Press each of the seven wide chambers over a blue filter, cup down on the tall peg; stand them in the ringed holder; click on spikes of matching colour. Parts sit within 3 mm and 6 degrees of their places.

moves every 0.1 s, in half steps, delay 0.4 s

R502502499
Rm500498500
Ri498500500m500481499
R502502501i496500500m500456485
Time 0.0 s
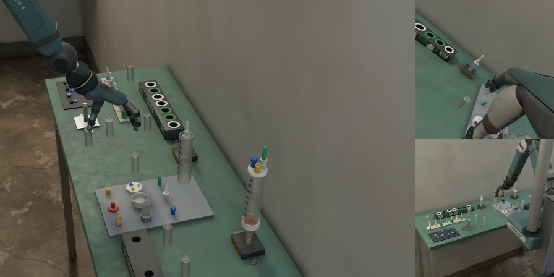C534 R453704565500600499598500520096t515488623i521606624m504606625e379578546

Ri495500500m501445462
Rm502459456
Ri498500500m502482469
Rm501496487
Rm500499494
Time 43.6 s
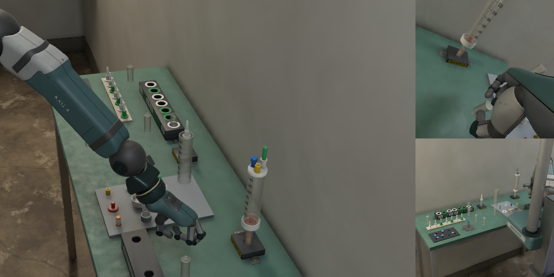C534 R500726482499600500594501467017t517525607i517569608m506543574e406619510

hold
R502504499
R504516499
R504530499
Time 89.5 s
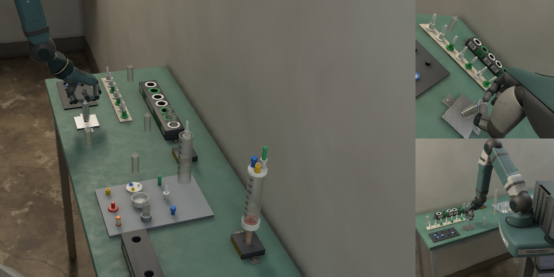C534 R423727629500600500592500540000t518536606i519558607m507544574e377590605

Rt500505500i500498501m500500497
Rt501509498i501494499
R500516500t501506499i500496500
R500498500499502504500t501497503i499504503m499500500
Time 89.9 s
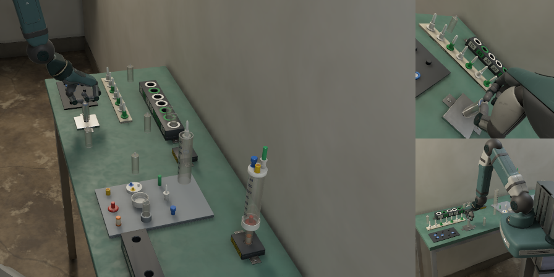C534 R422728628501600501592499540000t518536603i519557604m507544575e378591605

R502488501507512504500t500490503i498511504m499500502
R504486499522530504500t499486504i498514503
R501490498535546505500t499488503m500500502
R499494496543554505500t499492502
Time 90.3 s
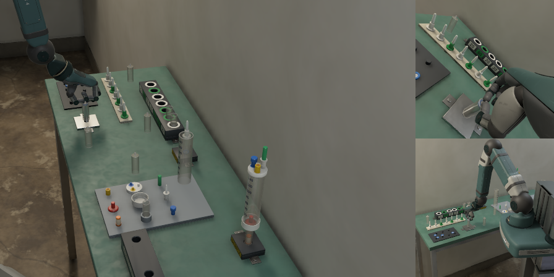C534 R422728629501600501592499540000t517539602i519556604m507544572e378591605

R499498498549556503500t500497500
R499504498551554498500
R500508500554550493500
R500512500557546490500
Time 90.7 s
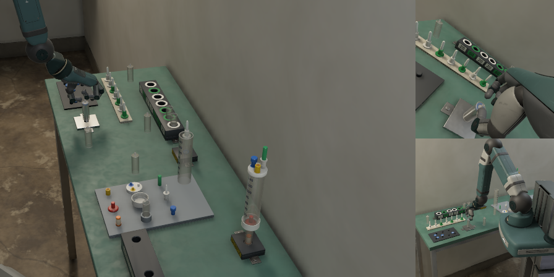C534 R423726629499599514598498521014t517527607i517569608m506544574e376590604

R500520500561540487500
R498532499558534484500
R499546498546524485500t500502499i500499499
R501560498528514490500t500504499i500496499m500500497
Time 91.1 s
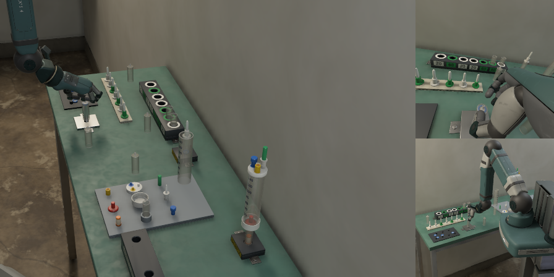C534 R423725630511587548598497482018t517524607i517570608m506544574e381594604

R501560498513506494500t500501500i500499500m500500499
R499550498t500502500i500498500m500500498
R500532500t500503501i500496501m500500502
hold
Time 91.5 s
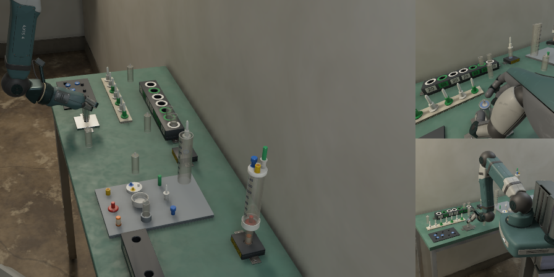C534 R423730631533561572591500458018t517524606i517570607m506544574e391613608

R500504500500500500500t500503500i500496500
Rt501503500i501495500
Ri501495500
Rt500499499i500499499
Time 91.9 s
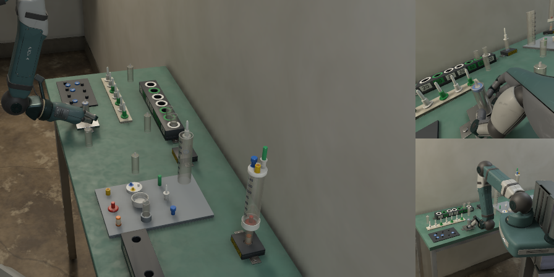C534 R423739631536556574590500456013t517527606i517567607m506544573e395627610

Rt500501498i500498498m500500498
Rm500500497
Rt500504499i500497499m500500497
Ri501496499m500500497
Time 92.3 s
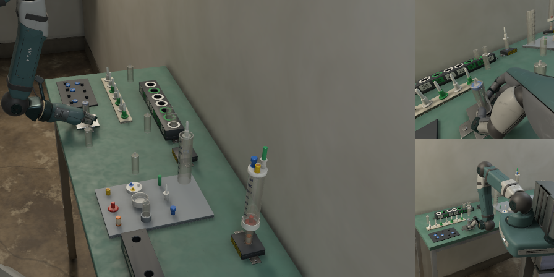C534 R423740631536556575590500456008t518530607i518563609m506544574e395627610

Rm500500497
Rm500500497
Rm500500497
R500496500
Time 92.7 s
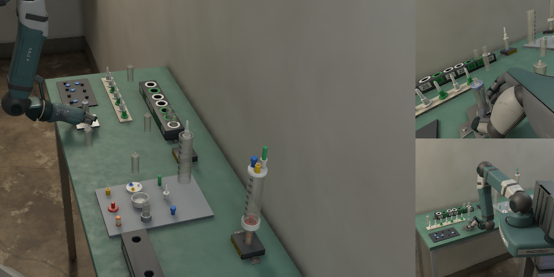C534 R423740631536556574590500456008t518530606i518562607m506544572e395627610

R502482499m500500497
R502464501
R501450502
R500446500
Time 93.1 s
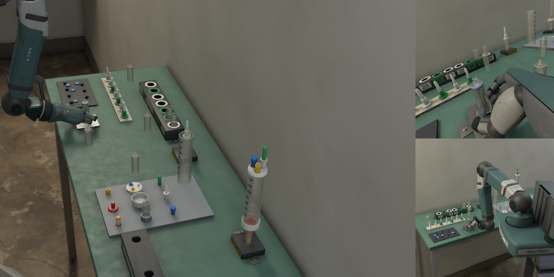C534 R423740631536556574590500456008t518530607i518562608m506544568e395627610

R500452500
R499466496
R495482489500502500500
R491496482500504500500
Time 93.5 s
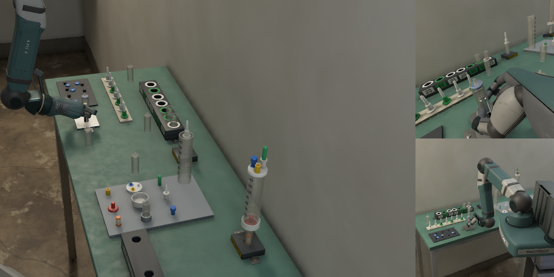C534 R423733631536556574590500456008t518531607i518562608m506544565e393619609

R490504480500504500500
R493512483500504500500
R497518490
R504516505500500500500
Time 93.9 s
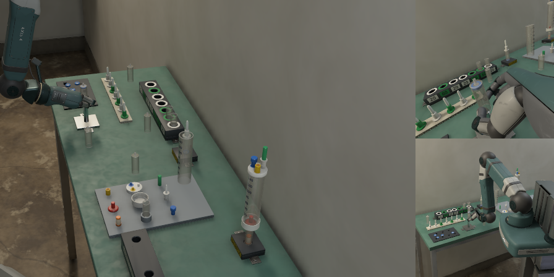C534 R422725629537556574589500455008t518531607i518562608m506544565e391611607

R509508518500496500500
R514498527500496500500
R516496529500494500500
R516500527
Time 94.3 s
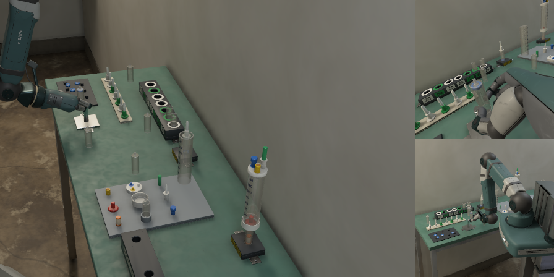C534 R421726626539556573588500453008t518531607i518562608m506544565e392614606

R513504525500496500500
R510506520500496500500
R506508515
R505510509
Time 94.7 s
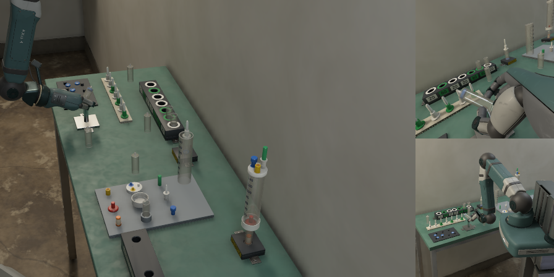C534 R423727630537556574589500455007t518531606i518562608m506544565e391613608

R504510507
R504504505
R504490505500498500500
R502486506
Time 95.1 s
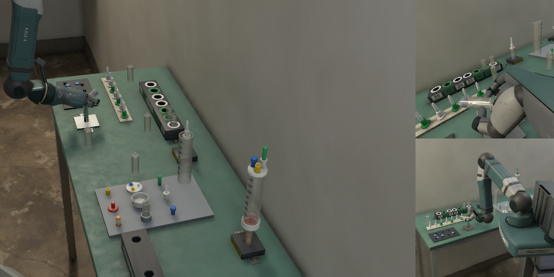C534 R425727634535556575591500458007t518531606i518562608m506544565e390613610

R501492504
hold
hold
hold
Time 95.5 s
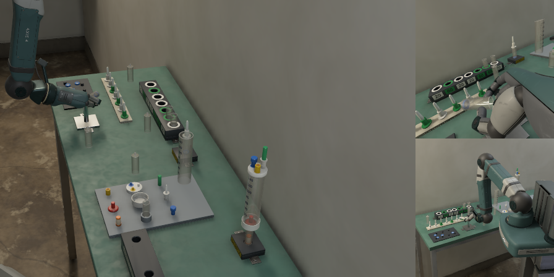C534 R426728635534556576591500458007t518531606i518562608m506544565e390613610

R528492503484494494500
R555484505466486489500
R574482506448476485500
R581484509437470482500
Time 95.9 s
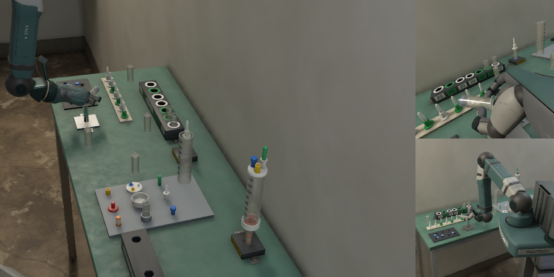C534 R426726636534556576591500459007t518531606i518562608m506544565e390612610

R581486509432464479500
R577488508430462480500
R572492507433460481500
R569494508433460481500
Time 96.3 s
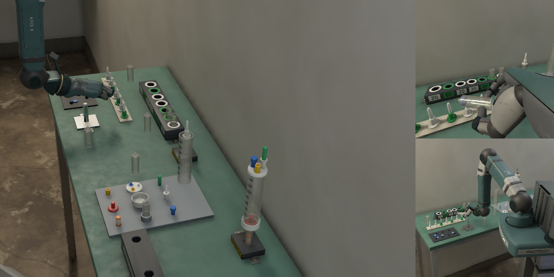C534 R435724636532569565594486469007t518531606i518562608m506544565e388606608

R567498510434458481500
R567498510434458481500
R569500508434456481500
R571502507434456481500
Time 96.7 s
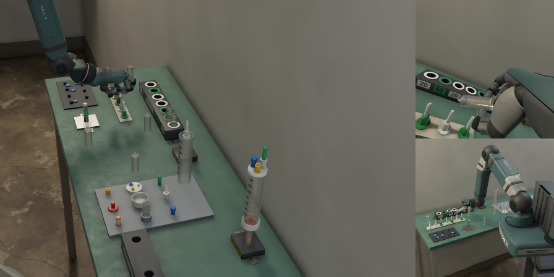C534 R453722637530591529593465512007t518531606i518562608m506544565e386601605

R575506508435456483500
R577510510439456484500
R571512507448462485500
R559510504461472488500
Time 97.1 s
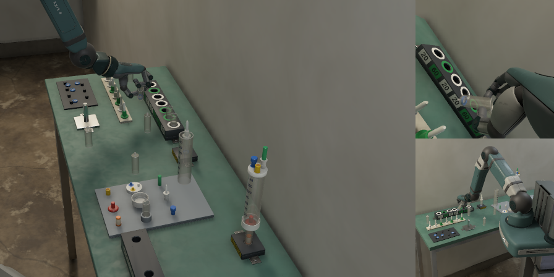C534 R467721638539592496578470555007t518531606i518562608m506544565e387603605

R534506503479484493500
hold
hold
R500502500
